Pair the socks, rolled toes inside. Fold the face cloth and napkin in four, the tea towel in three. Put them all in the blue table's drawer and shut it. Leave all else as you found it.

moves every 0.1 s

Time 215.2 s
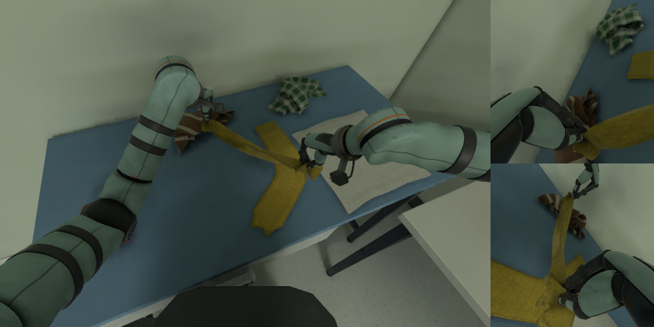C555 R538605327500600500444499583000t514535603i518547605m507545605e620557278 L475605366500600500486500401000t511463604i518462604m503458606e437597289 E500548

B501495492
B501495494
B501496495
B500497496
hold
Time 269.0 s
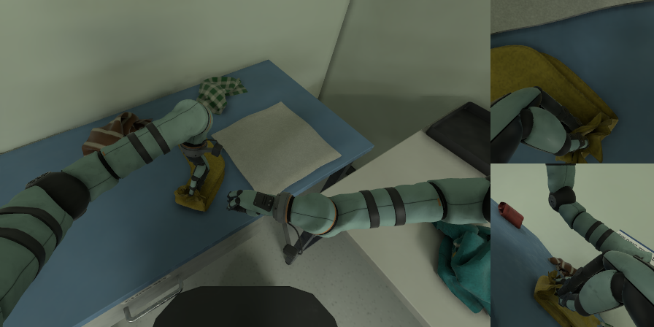C555 R493622307442579522426438528000t512535604i518543605m503541605e603575287 L466631322471555422480417449000t512471605i518459605m504458605e419585294 E500548

hold
hold
hold
L499499499
R498499500
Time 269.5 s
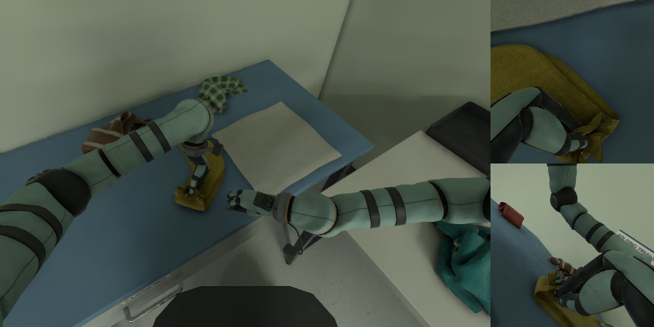C555 R493621307442579522426438528000t512536604i518543605m503541605e603575288 L466631322471555422481416449000t512471605i518459605m504458605e419584295 E500548

R496499500
R493500501
R490502502
R488502503
R487502504
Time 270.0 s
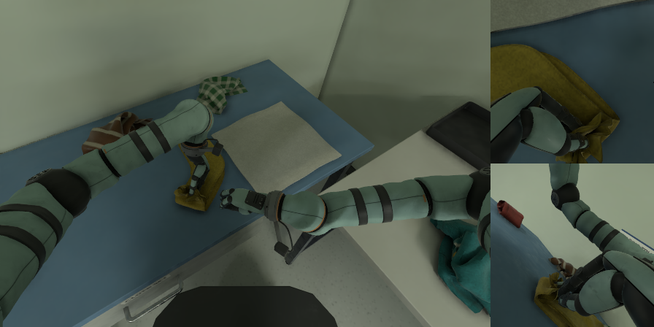C555 R488623308442579522426438528000t512536604i518543605m503541605e599576290 L466631322470555422481416449000t512471605i518459605m504458605e419584295 E500548

R487503504
R487503503
R487502503
R487502504500499500500
R487503504e486501507
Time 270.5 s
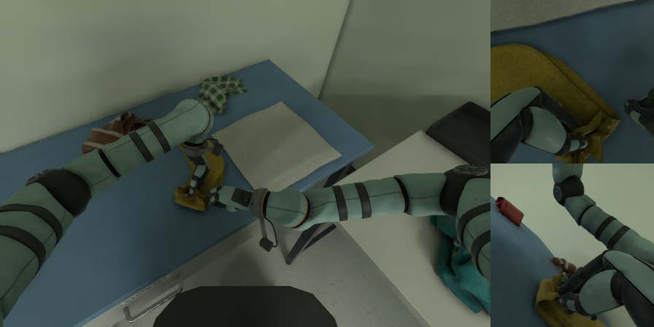C555 R481625311442579521426438527000t512536604i518543605m503541605e592579293 L466631322470555422481416449000t512471605i518459605m504458605e419584295 E500548

R488503504e486501507
R488503504e487503504
R487503504e487504503
R487503503e486505503
R488503503e487505502
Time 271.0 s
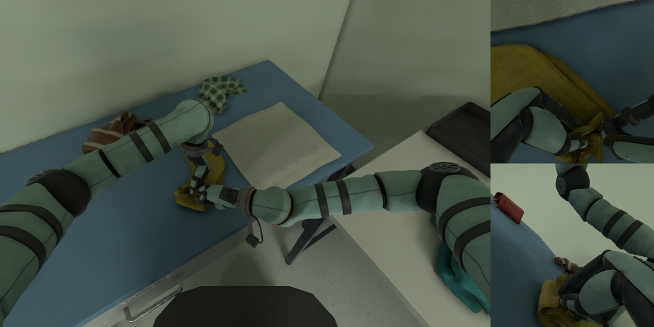C555 R473628314442579521426438527000t512536604i518543605m503541605e585581295 L466631322471555422481416449000t512471605i518459605m504458605e419584295 E500548

R489504504t501509496i499492497m501495498e489506501
R491507503t503523488i498482492m501490495e490509498
R495508502t506534477i496474485m502486492e493509497
R498506501t507534477i496474484m501487492e497507496
R499504500t507533478e498506497 Li498519490
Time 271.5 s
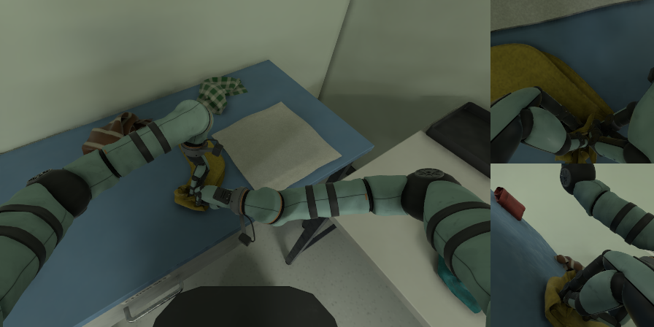C555 R470632315442579521426438527000t511540602i517537604m503538604e581585295 L466632322470555422481416449000t512471605i518457606m504458605e419584295 E500548

Re499503499
hold
Li498520490
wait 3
L501497499t503473488i498517492m500506497
L500496499t501488494i499504497m499496499
L500495499501500500500t500505499i500488500m499486501
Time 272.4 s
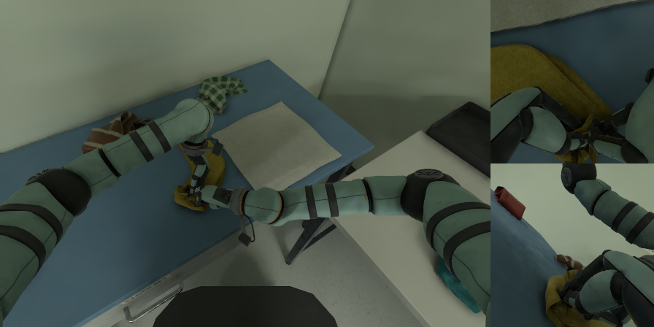C555 R470632315442579521426438527000t511540602i518537604m503538604e580585294 L466631322470555422481416449001t513470605i518456606m504457605e419584295 E500548

L500494500502500499500t500512499i500483500m500484500
L500494500502500499500t500515500i500484498m500484500
L499494500502500499500t500510500i500491499m500492500
L499494501502500500500i500497500
L500495501502500500500t500500501i500500501
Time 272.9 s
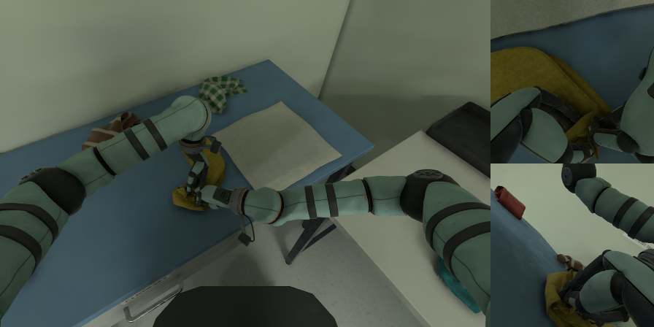C555 R470632316442579521426438527000t511541602i518537604m503538604e580585294 L466629323471558424480418446030t513482604i518439605m503439605e418583295 E500548

L500495502
L500495502501500499500i500501500
L500494502
L501495502501500500500
L501495502
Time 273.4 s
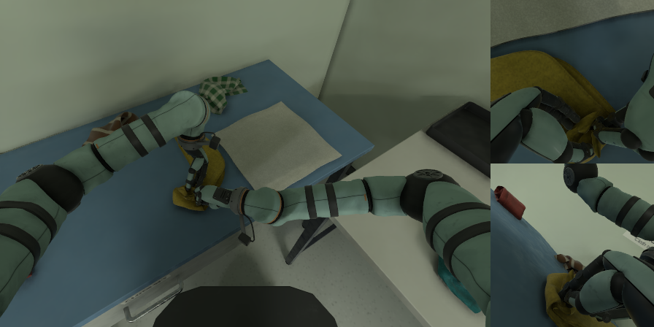C555 R470632316442579521426438527000t511541602i518537603m503538604e580585294 L466627324472560425479420444030t513482605i518439605m503439605e418582296 E500548

L501495502501500500500
L501495503
L501496503501500500500
L501496502
L501496502501500499500
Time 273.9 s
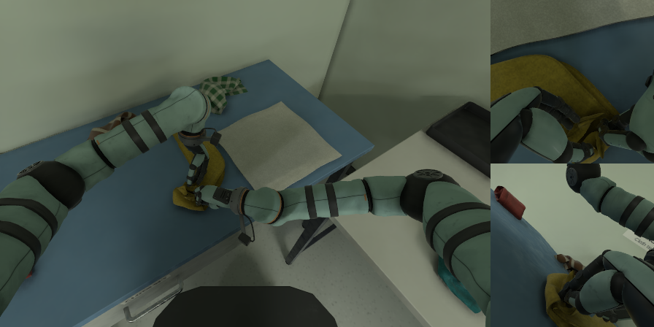C555 R470632316442579521426438527000t511541602i518537603m503538604e580585294 L466625327472561426479421443030t513482605i518439605m503439605e418580297 E500548

L501496502
L501496502
L501496502
hold
L500498500
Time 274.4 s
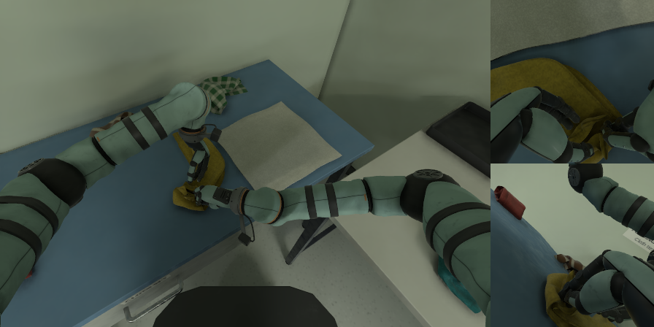C555 R470632316442579521426438527000t511541602i518536603m503538604e580585294 L467624328472561426478421442030t513482605i518439605m503439605e419580297 E500548

hold
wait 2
L499496497503500500500t500505499i500495500m500496500
L499493496505500499500t500506499i500494500m500494500
L498489495508500497500m500495500e489505493
L497487493510500496500t500503500
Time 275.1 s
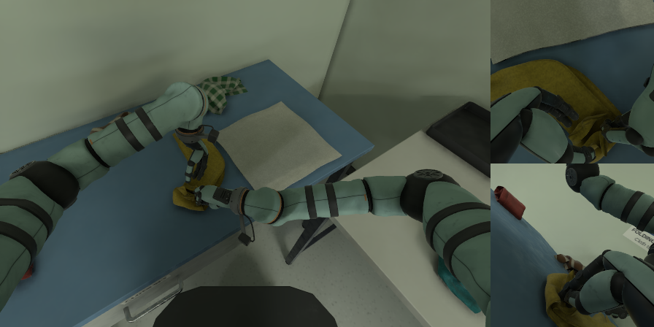C555 R470632315442579521426438527000t511541602i518536603m503538604e580585294 L466622327474568431477426436040t513487604i518434605m503434605e415580296 E500548

L496488493512500495500
L496490493512500495500
L497493492512500495500
L497496493512500496500
L498498493512500496500e492517482
